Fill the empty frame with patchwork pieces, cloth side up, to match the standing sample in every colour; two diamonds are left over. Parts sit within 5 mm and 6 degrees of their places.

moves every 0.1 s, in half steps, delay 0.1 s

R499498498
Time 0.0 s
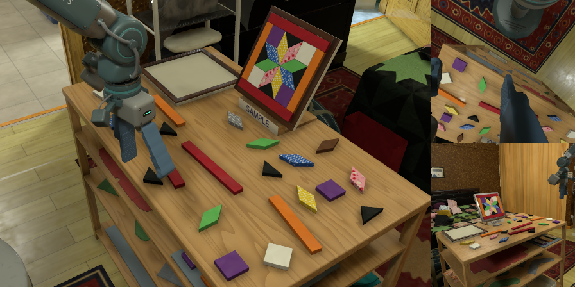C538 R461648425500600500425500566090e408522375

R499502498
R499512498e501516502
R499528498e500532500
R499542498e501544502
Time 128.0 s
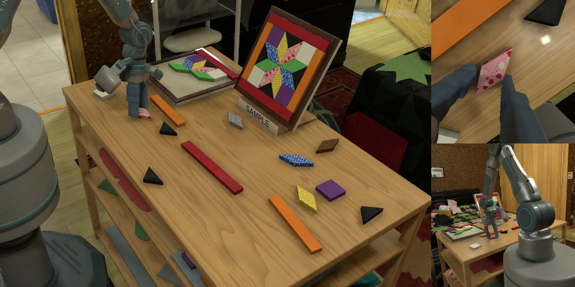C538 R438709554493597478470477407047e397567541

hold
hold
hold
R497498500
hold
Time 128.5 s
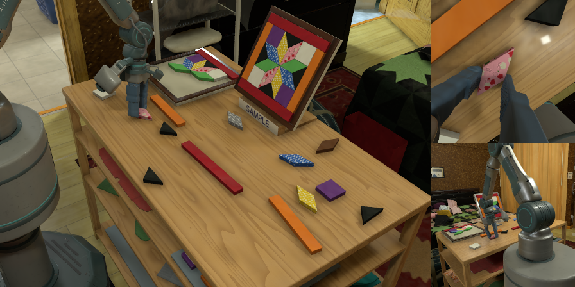C538 R438709554493597478470477407038e397567541

hold
R497492500
R497484500
R501466504500498500500
R506448513500494500500
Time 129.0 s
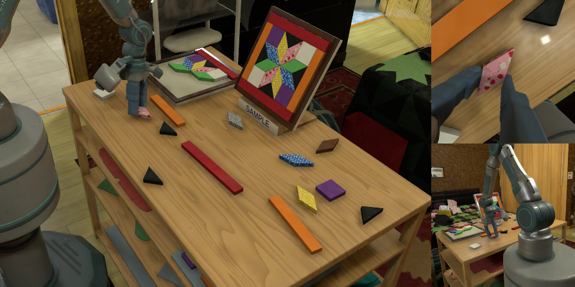C538 R438707554493597478470477407038e396567541

R517440538500482500500
R529444567500470500500
R543462592498460501500
R551482607498452501500
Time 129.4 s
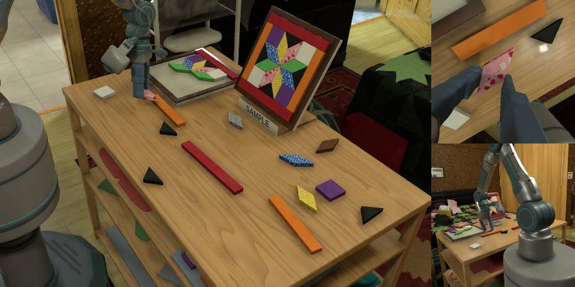C538 R443696565496597477486477404038e391564541

R555498611500450500500
R555506611500450497500
R553512610500448497500
R552516611502448499500
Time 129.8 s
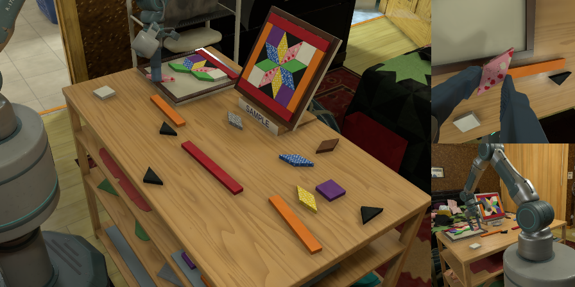C538 R455696588504597475521475406038e396572554

R550516603502454499500
R544514587500460497500
R530508559500472497500
R516504531502484499500
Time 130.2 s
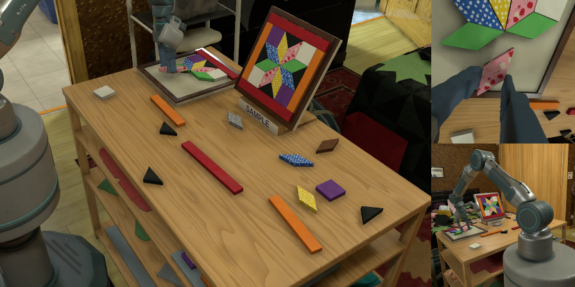C538 R465699609512596477550474418038e400584566

R506500510
hold
hold
hold
hold
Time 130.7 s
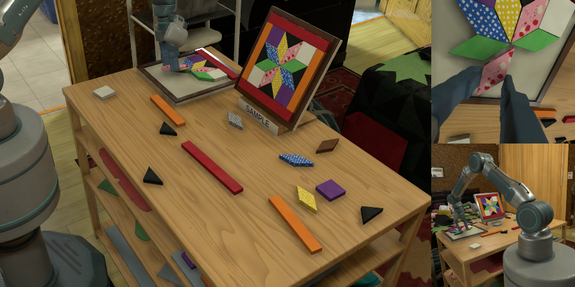C538 R466700611513597478553474419038e401586568

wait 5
R499500498
R499506498
R497512497
R499516498
R499516498499500498500
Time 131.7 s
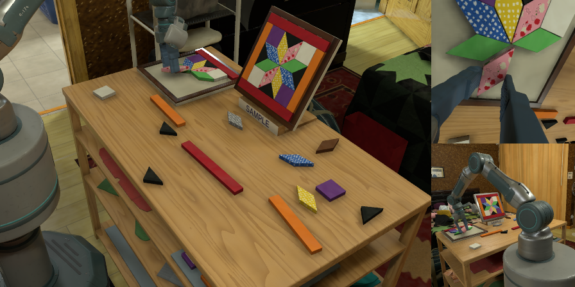C538 R466702611513597478553474419038e402587568

R500514500
R498510501500500500500
R498506501
R500502500
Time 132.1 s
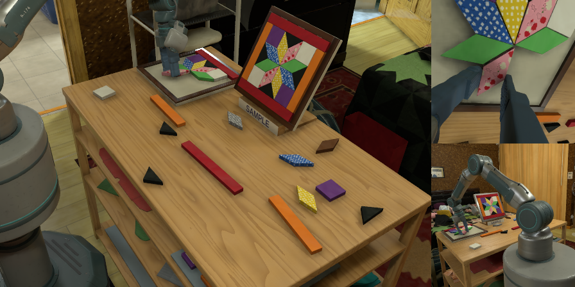C538 R466705611513596477553474420038e403589569

R501498502
hold
hold
R499498498500500500510
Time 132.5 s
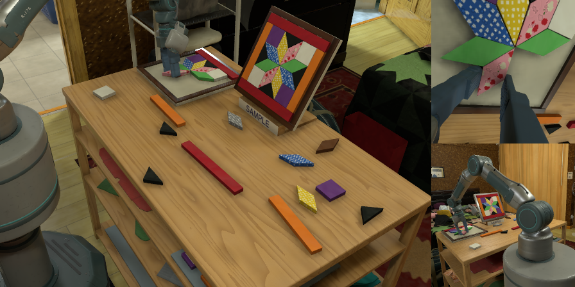C538 R467705612513597477553474420038e403590570

R499498498500500500505
hold
hold
hold
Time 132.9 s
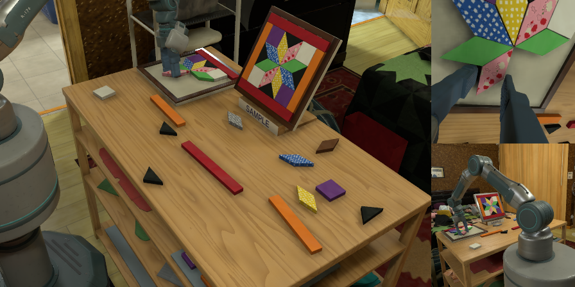C538 R467705611513597477553474419043e403590570

hold
R499492498
R499486498
R495468497
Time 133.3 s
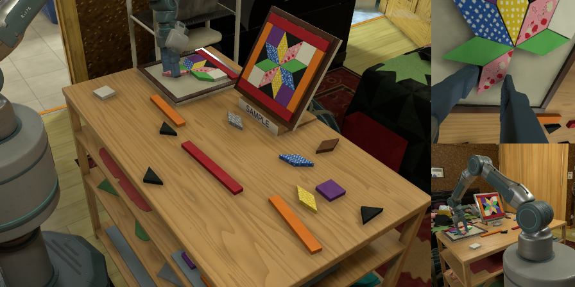C538 R467705611513597477553474420043e403590570

R486456493500498500521
R463452479500496500500
R439460466503494500500
R414474453504492502500
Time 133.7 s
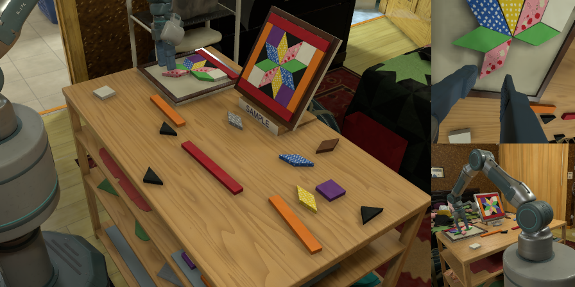C538 R462697609513597478555474421052e399583567

R399490445504490502500
R392504443503490503500
R389510443503490503500
R391514441503490503500
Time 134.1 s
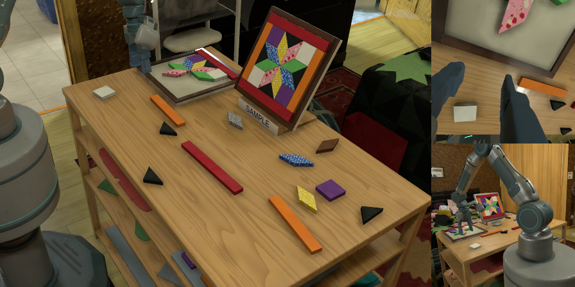C538 R441696597514597482561477424064e387569558

R392516440503490503500
R402518445504492505500
R415516454504492505500
R444510469
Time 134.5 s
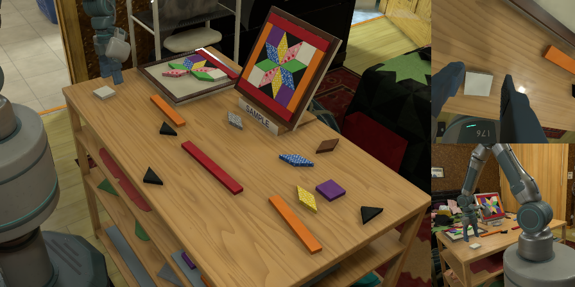C538 R419700586514598486566480428064e376561550

R470504484500498503500
R489500494498498501500
hold
hold
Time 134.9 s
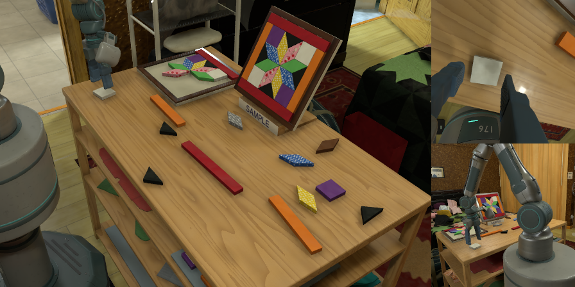C538 R413701583513598487568481430064e373559548

hold
R499500498
R499506498500498500500
R499516498500496500500
R502524499
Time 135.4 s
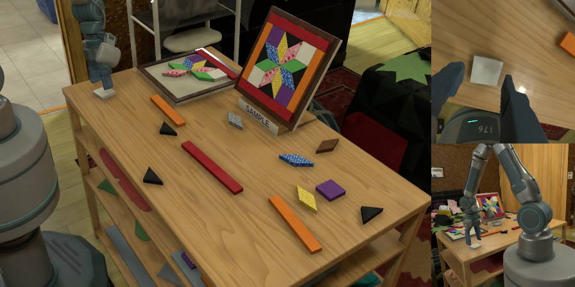C538 R413702583513598486569481430064e373559549

R502528499
R499528498
R499520498
R499510498
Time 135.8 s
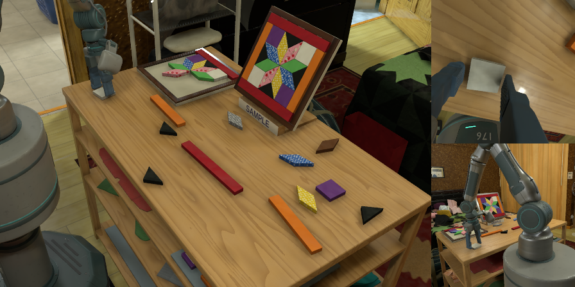C538 R413708583513598486570481431064e376562553

hold
R497498500
hold
R500498500500498500487
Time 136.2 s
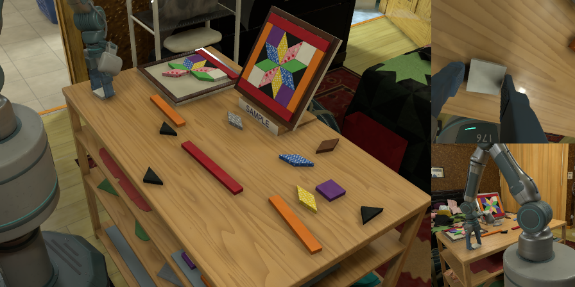C538 R413709583513598487570481431064e377563554

R500498500
R499498498
hold
hold
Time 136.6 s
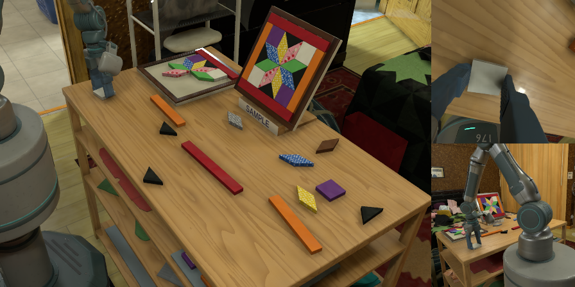C538 R413709583513598487570481431054e377563554

R499498498502500499496
hold
hold
hold
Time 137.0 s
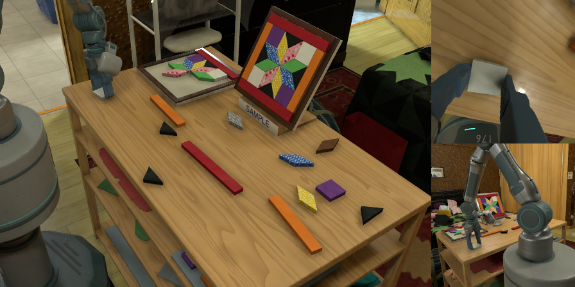C538 R413709583514598487570481431054e377563554

R500492500
R500486500
R501468502
R508452506500502500500
R528442520498504501500
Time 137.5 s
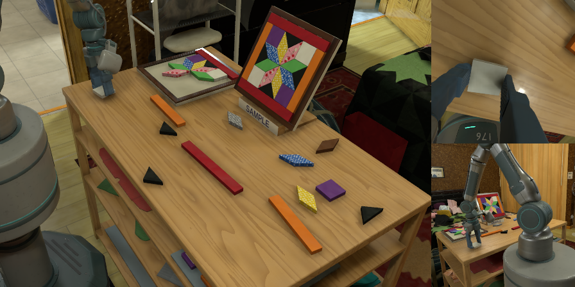C538 R413706583514598487570481431054e375561552

R548446537498506501500
R570462556497510500500
R585480567497512497500
R593496573497512497500
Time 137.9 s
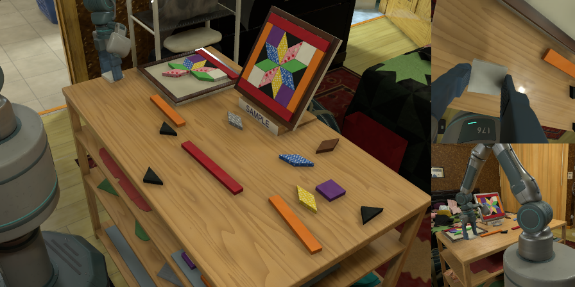C538 R423696591513598485567481428054e376561551

R593506573499510496500
R593510573499510496500
R590512570500510497500
R583512565500510497500
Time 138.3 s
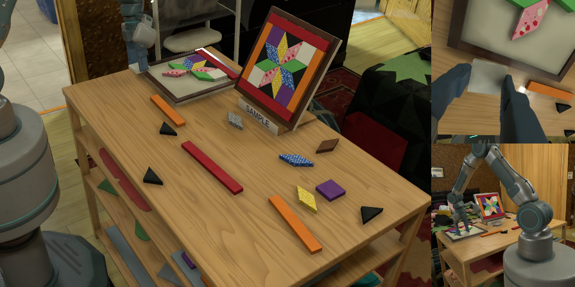C538 R443696607513597482560478423054e388572562

R571510555500508497500
R547504536500506497500
R523500517
R507498505
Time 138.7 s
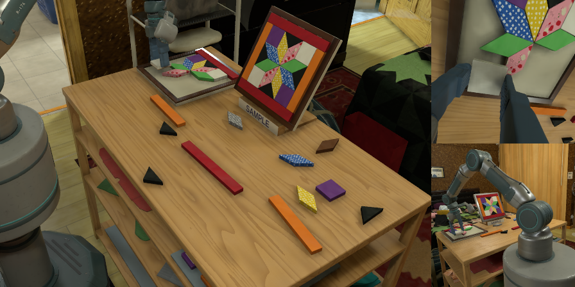C538 R458699618512597480555477420054e397585570

R501498502
hold
hold
hold
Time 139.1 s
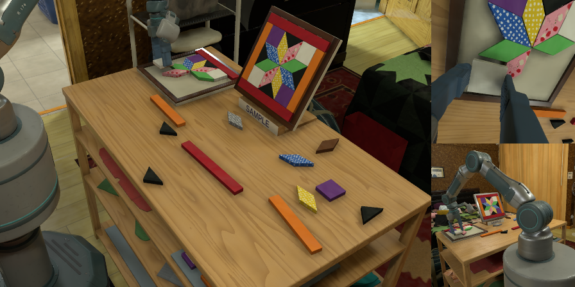C538 R459699619513597480555477420054e398586571

R499500498
R499506498
R499512498
R499516498
R499516498
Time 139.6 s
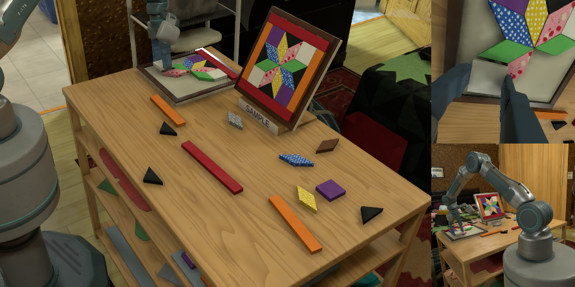C538 R459701619513597480555477420054e398587571

R499512498
R500506497
R503502497
R504500499
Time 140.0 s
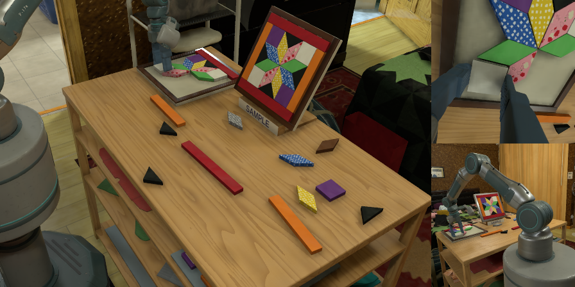C538 R459704619513597480555477420054e399588572

hold
R500498497
hold
R500498497500500500510
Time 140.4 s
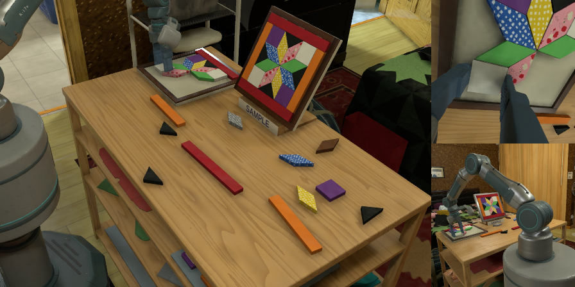C538 R460704619513597480555477420054e399588572

R499498498500500500505
hold
hold
hold
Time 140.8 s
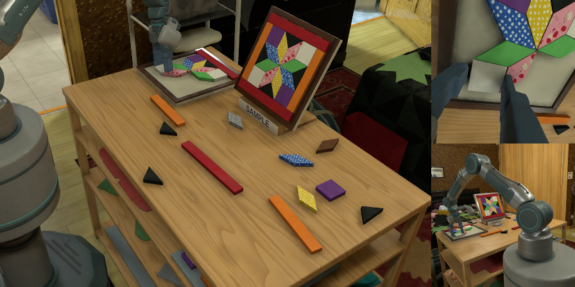C538 R460704619513597480555477420059e399588572

hold
R499492498
R499484498
R498464494500502500500
R498448486500506500488
R497442457502514499500
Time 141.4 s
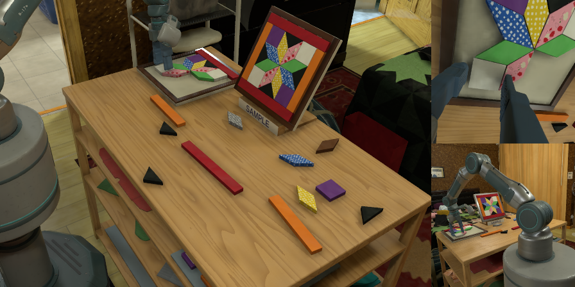C538 R460701619513597480555477420059e398587571

R497448426500522500500
R496464398500532500500
R495482382500538500500
R494494375498540501500
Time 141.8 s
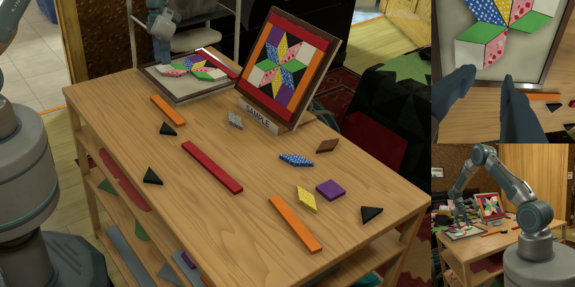C538 R459691605510597479541477412047e396577561

R493496373498540501500
R493498373498540501500
R493496373497540500500
R492496375497540500500
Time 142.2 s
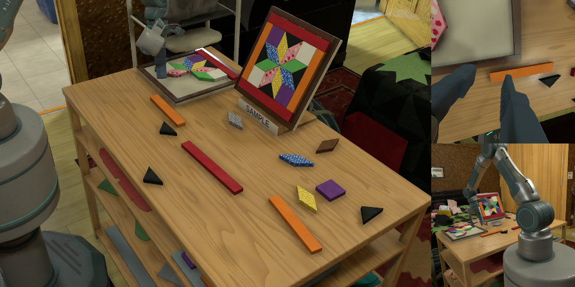C538 R458691578503597478514477404047e396569548

R493498376498540501500
R494498375500540500500
R493498373497538500500
R492498375497538500500
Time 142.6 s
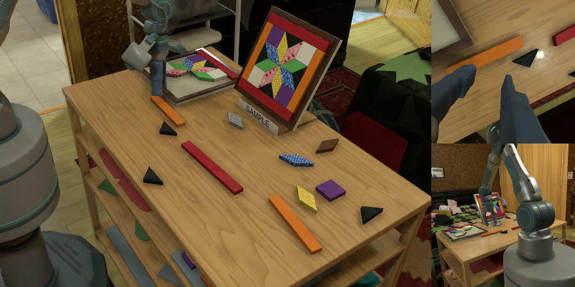C538 R457691552497597478486478404047e395564535

R493498376497540500500
R493498373498540501500
R493500373498540501500
R493508373499540498500
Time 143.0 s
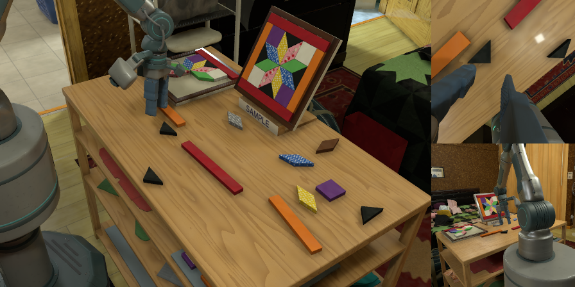C538 R456691526490597480459477412047e396562523

R494516375499540498500
R494526375497538500500
R493530376497538500500
R494530386497536500500
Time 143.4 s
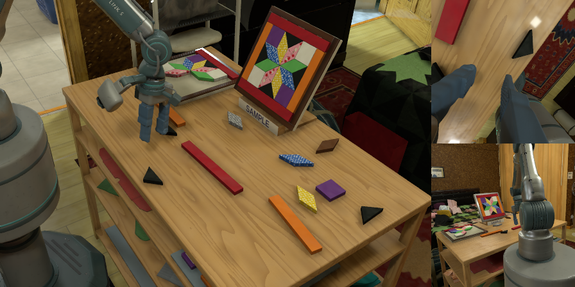C538 R455694499485598484435478427047e399563510

R495526400497530500500
R496518432497520500500
R497508463497510500500
R499502487499504498500
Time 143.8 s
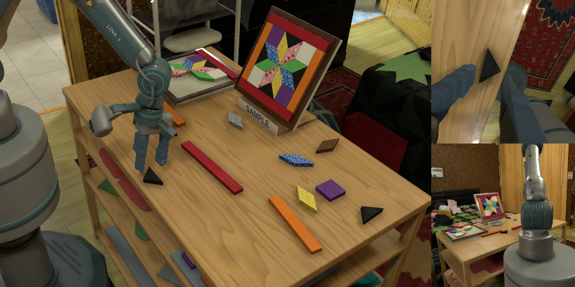C538 R454700479481597487421477443047e403567499

hold
hold
hold
hold
hold
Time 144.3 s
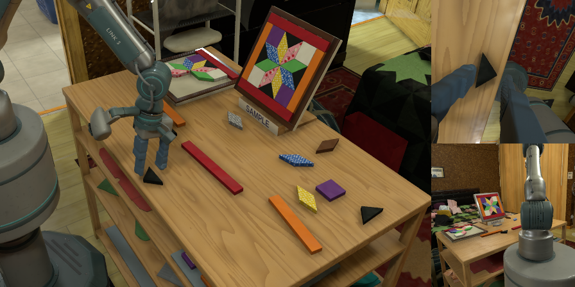C538 R454701477481597487420477445047e404567499

hold
R497496503
hold
R497498500
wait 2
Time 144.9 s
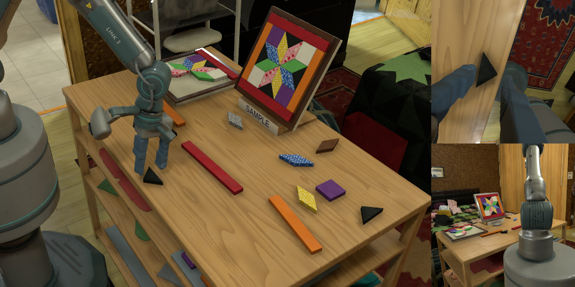C538 R454701478481597487420477445047e403567499

R498498501
R497500503
R497508503
R497516503
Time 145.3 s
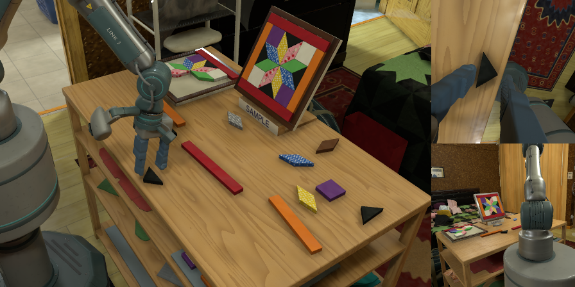C538 R454701478481597487420477445047e404567499

R498522501
R498526501
R497524500
R497518500
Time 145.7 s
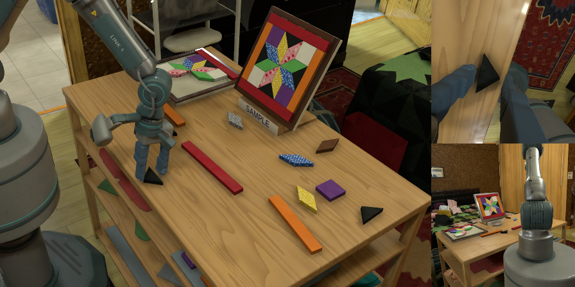C538 R454707478481597487420477445047e407570498

R497510500
R497504500
hold
R500498500
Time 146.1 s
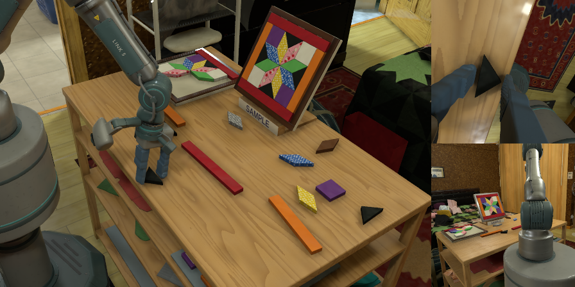C538 R454709478481597487420477445047e408571498

R500498500500500500486
hold
hold
hold
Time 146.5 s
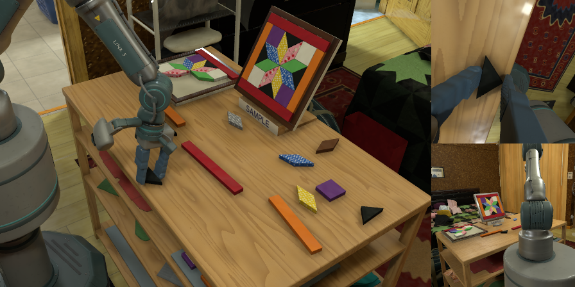C538 R454709478481597487420477445037e409571498

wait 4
R497492500
R498484501
R498464507500498500500
R498444515500496500500
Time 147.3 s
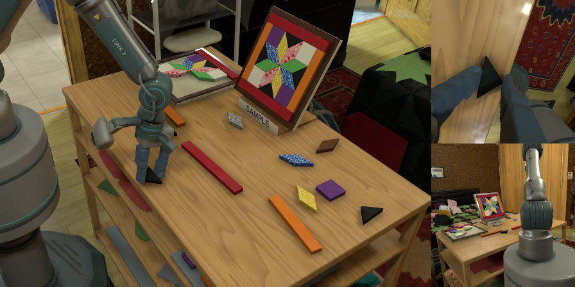C538 R454708478481597487420477445037e408571498

R503430543500488500500
R505430573500478500500
R509442601498472501500
R509460617501468502500
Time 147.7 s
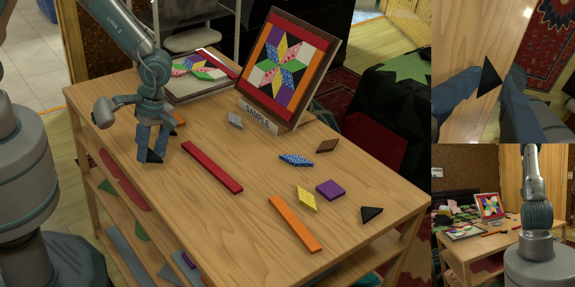C538 R455695487483597485425477438037e400564504

R511480623501464502500
R513492624503464500500
R513498624503464500500
R511498626503464500500
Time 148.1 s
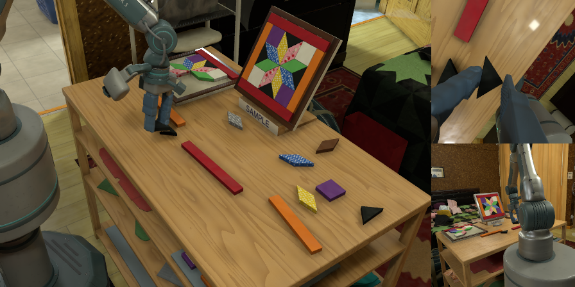C538 R458690512486597480443476421037e397562517

R511500626502464499500
R511500626502464499500
R513500624503464500500
R513500624503464500500
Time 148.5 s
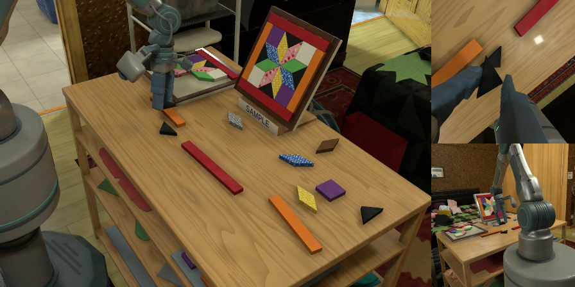C538 R461690538492597477466476409037e398565530

R513500624503464500500
R511498626502464499500
R511498626502464499500
R513500624502464499500
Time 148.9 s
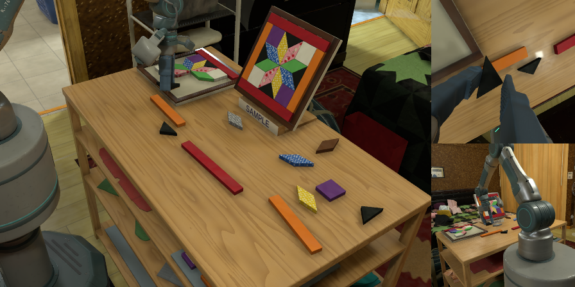C538 R464690565498597476491476403037e399569542

R513502624503464500500
R513502624503464500500
R513510624502464499500
R513518624502464499500
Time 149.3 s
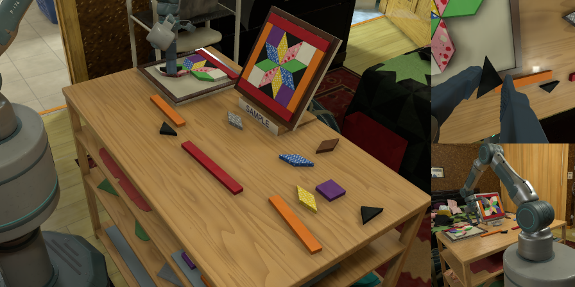C538 R467690591504597476517476404037e401577556

R513528624502464499500
R513532621503464500500
R512532611503468500500
R510528597503472497500
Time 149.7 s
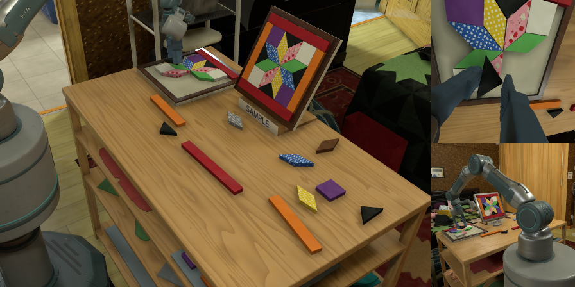C538 R469695618509597478541476412037e403591571

R507518566503480497500
R503508534502490499500
R502502509503496500500
R500500500
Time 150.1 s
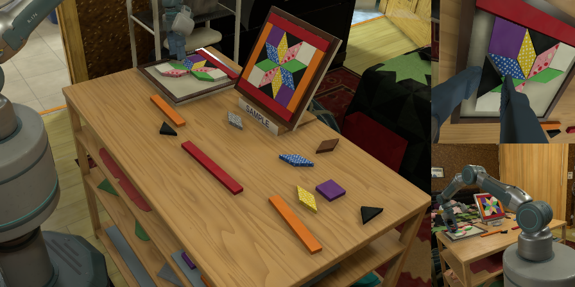C538 R471700633513597480553476419037e404602579

hold
hold
R502500499
hold
